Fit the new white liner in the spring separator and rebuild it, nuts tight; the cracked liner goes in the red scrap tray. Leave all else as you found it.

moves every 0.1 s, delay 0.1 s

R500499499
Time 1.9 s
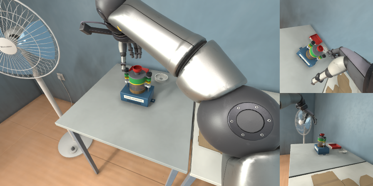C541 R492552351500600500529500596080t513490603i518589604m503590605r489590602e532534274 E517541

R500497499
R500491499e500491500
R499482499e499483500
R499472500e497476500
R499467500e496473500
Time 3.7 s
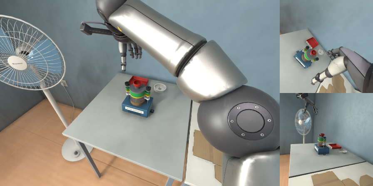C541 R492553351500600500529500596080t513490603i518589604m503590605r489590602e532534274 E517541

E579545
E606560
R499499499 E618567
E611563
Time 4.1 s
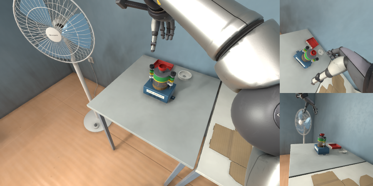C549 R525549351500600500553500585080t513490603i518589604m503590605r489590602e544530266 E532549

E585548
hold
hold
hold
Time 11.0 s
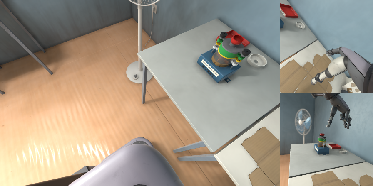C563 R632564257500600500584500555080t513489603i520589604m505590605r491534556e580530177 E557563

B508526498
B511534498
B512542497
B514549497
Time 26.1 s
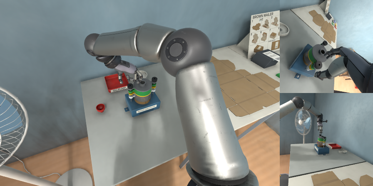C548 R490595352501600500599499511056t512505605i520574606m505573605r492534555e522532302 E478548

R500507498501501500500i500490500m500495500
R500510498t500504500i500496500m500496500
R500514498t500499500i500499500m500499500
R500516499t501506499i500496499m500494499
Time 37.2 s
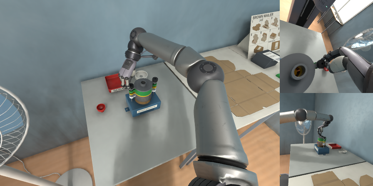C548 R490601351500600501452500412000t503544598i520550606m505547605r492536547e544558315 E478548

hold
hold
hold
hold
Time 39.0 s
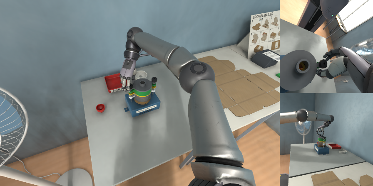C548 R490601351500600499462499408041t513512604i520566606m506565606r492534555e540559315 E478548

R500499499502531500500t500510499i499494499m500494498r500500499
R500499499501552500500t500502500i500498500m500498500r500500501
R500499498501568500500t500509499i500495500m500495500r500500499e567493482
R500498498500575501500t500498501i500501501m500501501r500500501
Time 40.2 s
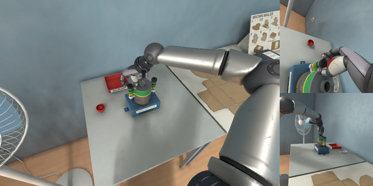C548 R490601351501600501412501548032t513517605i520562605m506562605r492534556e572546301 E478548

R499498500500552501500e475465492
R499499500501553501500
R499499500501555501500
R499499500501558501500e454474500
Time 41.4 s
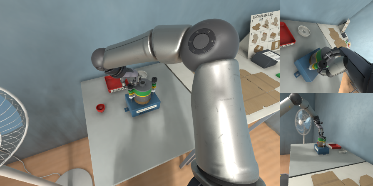C548 R490601352500600500588500548032t513517605i520562605m506562605r492534556e528529301 E478548

hold
hold
hold
hold
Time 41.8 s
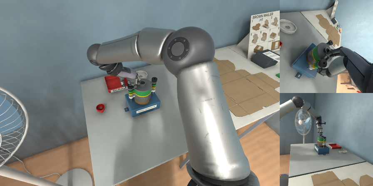C548 R490601351500600500597500524032t513517605i520562605m506562605r492534556e523532302 E478548

hold
Rt500506500i500496500m500495500
hold
Rt500506500i500496500m500495500
Rt500505500i500496500m500495500
Rt500500499i500496500m500499500
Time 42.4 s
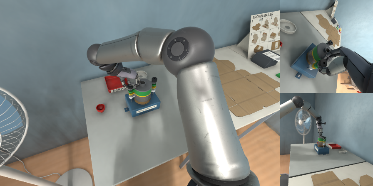C548 R490601351501600500597499524024t513521605i520559605m506558605r492534556e523532302 E478548

Ri500496500
Rt500507499i500499500m500497499
Rt501515497i499496499m499493498r500500498
Rt501517496i499495498m499492497
Ri499494498r500500497
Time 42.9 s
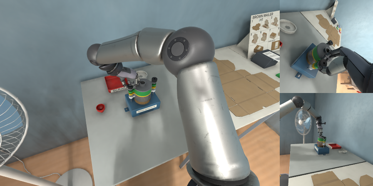C548 R490601351500600500597499524020t513523605i520556605m505556606r492534555e523532302 E478548

R500499499500488501500t501516495i499493498m500492497
R500499500500467501500r500500498e523489495
R500499500500447501500r500500498
R500499500500435500500t500516495m500491497r500500498e549485491
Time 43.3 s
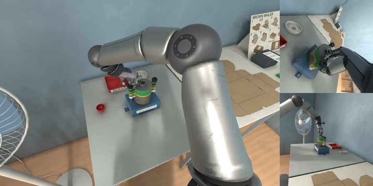C548 R490601351500600500591500542020t513524605i520556605m505556605r492534552e525530301 E478548

R500499499500430500500t500518494i499493498r500500498
R500499499501428500500t501520494i499492498m500491497r500500498e563497492
R500499499501430500500t501522493m500490497r500500498
R499499499501435500500r500501498
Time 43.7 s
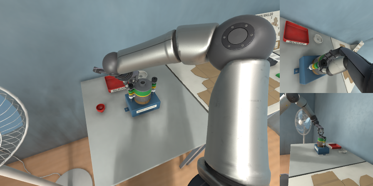C548 R490601352499600500537501593019t513523605i519556605m505555605r492534550e542526299 E478548

R499499499501441500500m500490496e555519498
R499499500501446500500t501521493r500501499
R499499500501449500500
R499499500501451500500
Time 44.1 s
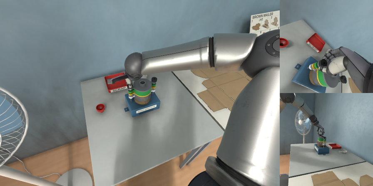C548 R490601351500600500466500594019t513524605i519556605m504555606r492535548e562533297 E478548

R499499500501452500500i499491497r500501499e530531504
R499499500501453500500
R499499500501453500500
R499499499501452500500
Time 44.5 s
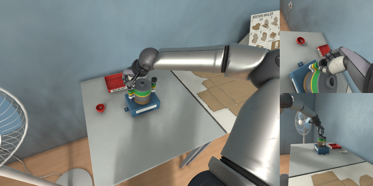C548 R490601351500600500428500569019t513524605i520556605m504555606r492536547e569540298 E478548

R499499499501452500500
R499499499501452500500
R499499499500449500500
R499499499500444500500e477522521
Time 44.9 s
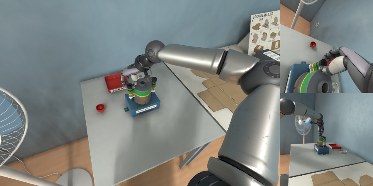C548 R490601351500600500403500524019t513524605i520556605m504555606r492536547e571549302 E478548

R499499499500438501500
R498500499500433501500
R498499498500441501500
R498499498500461501500
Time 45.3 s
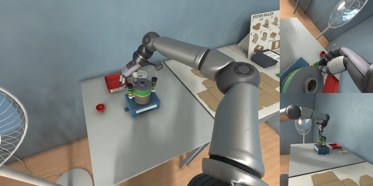C548 R490601351501600500409501458019t513524605i520556605m504555605r492536547e562555309 E478548

hold
hold
R499499498501498500500t500521493
hold
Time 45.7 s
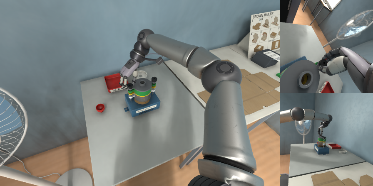C548 R490601351499600499423499437019t513523605i520556605m504555605r492536547e554556312 E478548

hold
hold
R499499498500504499500t500511497i499496499m500495498
R499499498500511499500t501500500i500500501m500499500
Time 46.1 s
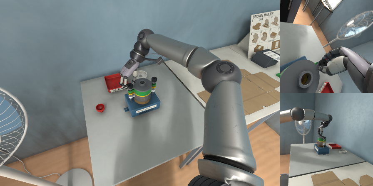C548 R490601351499600500423499436019t513523605i520556605m504555605r492536547e554556312 E478548

R499499499501531499500t500499500i500502500m500502500
R500500499501551499500t500498500i500503500m500503500e543493482
R500500499500562500500t501498500i500504500m500504500
R500499498500563501500t501494500i500506500m500506500r500499502
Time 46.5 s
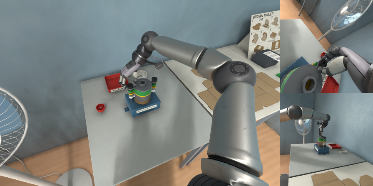C548 R490601351501600500405501467024t512520605i520558605m504557605r492536547e560555310 E478548

R499498498500559502500t500496500r500499504
R498498498500556502500i500501500m501503500r500499504e520478479
R498498498500553502500r500499505
R499498499500552502500i500499500r500499504
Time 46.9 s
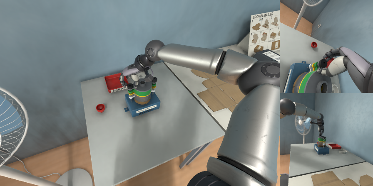C548 R490601351501600500405501532033t513516605i520562605m505562605r492535551e571550303 E478548

R499498499500552501500r500499504e488462486
R499499499500553501500
R499499499500553501500e471463491
R499499500501554501500
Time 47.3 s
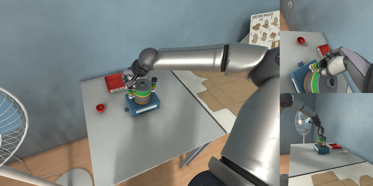C548 R490601351500600499438501579033t513516605i520562605m505562605r492534555e569539298 E478548

R499498500501557500500
R499498501501561500500e448474499
R499498500500568500500
R499499500501574501500
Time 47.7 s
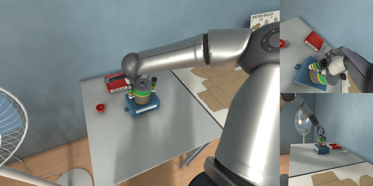C548 R490601351500600499497501600033t513516605i520562605m505562605r492534555e556527296 E478548

R499499499501577500500e432497507
R499499499501578500500
R499500498500579500500e441518513
R498500498500575500500
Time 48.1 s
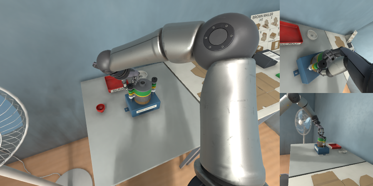C548 R491601352499600500573501568033t513516605i520562605m505562605r492534555e535525298 E478548

R498500497500554500500
R498499498500530499500
hold
hold
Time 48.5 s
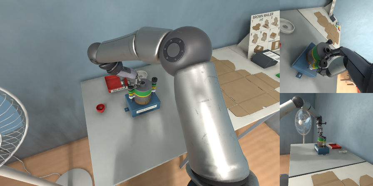C548 R490601351500600500599500517033t513516605i520562605m505562605r492534555e522531301 E478548

hold
hold
Rt500507499i500496500m500495499
Rm500495499
Ri500496500m500495500
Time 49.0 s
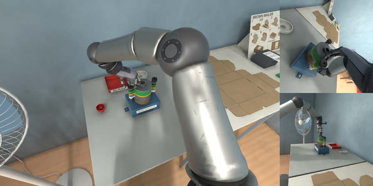C548 R490601351500600500599500516028t513519605i520560605m505560605r492534555e521532301 E478548

Rt500504500i500496500m500496500
Rt500499500i500496500m500501500
Ri500498500m500501500
Rt500507498i500498499m500496499r500500499
Rt501514496i499494498m500492498r500500498
Rt501511498i499495499m500494499r500500497
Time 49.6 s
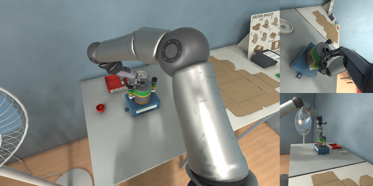C548 R490601351500600500599500516023t513521604i520556605m505558605r492534555e521532301 E478548

Rt501512497i499494498m500494498
R500499499500488500500r500500498e509496499
R501499499500466500500t501513496i499493498m499493497r500500498
R501499499501446500500m499493498r500500498e536480490
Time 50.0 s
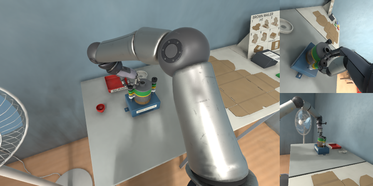C548 R490601351500600500598500518020t513523604i520556605m506556605r492534552e521532301 E478548

R501498499501433500500r500500498
R500498499500428500500t500515496r500500498e556485489
R500499499500426500500t500517495i500493498r500501498
R500499498500427500500t500519494i500492498m500493497r500501498e566502494
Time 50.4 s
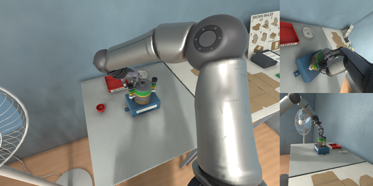C548 R491601352500600500567500574020t514522604i519555605m505555605r492534550e534525298 E478548

R500499498501431500500t500520494m500492497
R500499499501437500500r500501499
R499499499501443500500t499519494r500501499e552523500
R499499499501447500500
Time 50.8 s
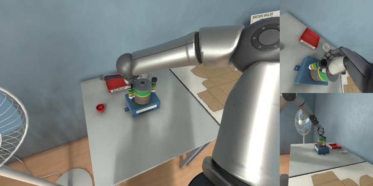C548 R490601351500600499497501600019t514523604i521555605m505555605r492535548e554527296 E478548

R500499499501450500500
R500499500501451500500
R500499500501451500500e528537508
R500499500501451500500
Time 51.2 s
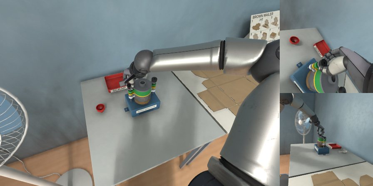C548 R490601351500600500443500582019t512524604i521555605m505556605r492536547e567535297 E478548

R500499500501451500500
R500499500501451500500
R500499500500451500500
R499499500500448500500
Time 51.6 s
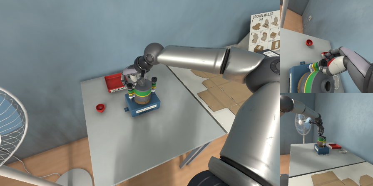C548 R490601351501600500409501541019t512524604i521555605m505556605r492536547e572547301 E478548

R499499499500442500500t502518494i498491497m500490496r500501500
R499499499500436501500
R499499499500431501500e452517526
R499499499500440501500
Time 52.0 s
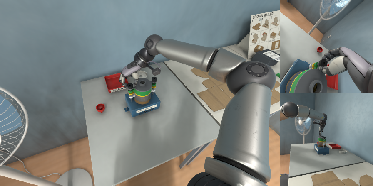C548 R491601351501600500402501482019t513524604i520555605m505556605r492536547e565553307 E478548

R499499498500460501500
R499499498500480501500
hold
hold
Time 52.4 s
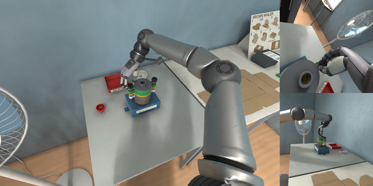C548 R490601351500600500424500435019t513524604i520555605m505555605r492536547e554556312 E478548

hold
R499499498500503500500t501514496i499493498m500493497
R499499498500510500500t500505499i500498499m500498499
R500499499501529499500t500499500i500501500m500501500
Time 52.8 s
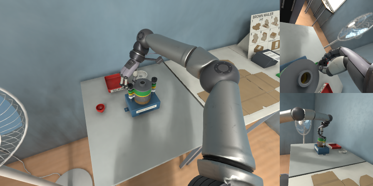C548 R490601351499600500425499434019t513523604i520555605m505555605r492536547e553557313 E478548

R500499499501548499500t500498500i500503500m500502500
R500499499500559500500t501497500i500504500m500503500
R500498499500560501500t501496500i500504500m500504500e542488476
R499498499500556502500t500496500i500504500m500505500r500498503
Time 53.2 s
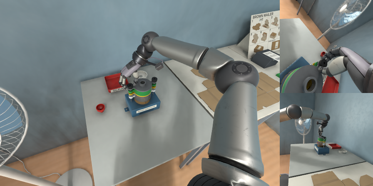C548 R491601351501600501405501470025t512521604i521558605m505558605r492536547e563554308 E478548

R498498499500552502500m500503500r500499504
R498498498500550502500r500499504
R499499498500549501500r500499505e505473483
R499499498500549501500i499500500
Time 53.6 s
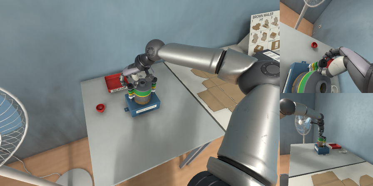C548 R490601351501600500404501530032t513517604i521562605m505562605r492535551e571548302 E478548

R499499499500549501500r500499503
R499498499500548501500e478461488
R499498500500549501500r500500501
R500498500500549501500
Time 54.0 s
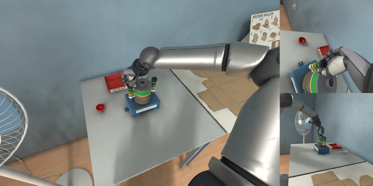C548 R490601351501600500433500574033t513517604i520562605m505562605r492534555e568537297 E478548

R500499501501550501500e461471495
R500499500501555500500
R499499500501562500500
R499499500501568500500e437486502
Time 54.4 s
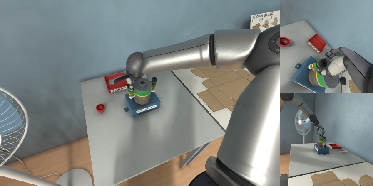C548 R491601351500600500482500598033t513517604i520562605m505562605r492534555e556527295 E478548

R498499499501571501500
R498499499501573501500
R499499498500573500500e442513510
R498499498500573500500
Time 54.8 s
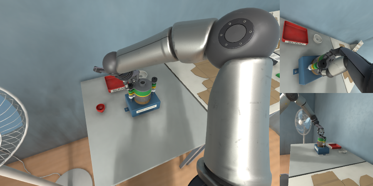C548 R491601352499600500556500583033t513517604i520562605m505562605r492534555e536523296 E478548

R498500498500569500500
R498500498500550500500
hold
R500499498500511500500
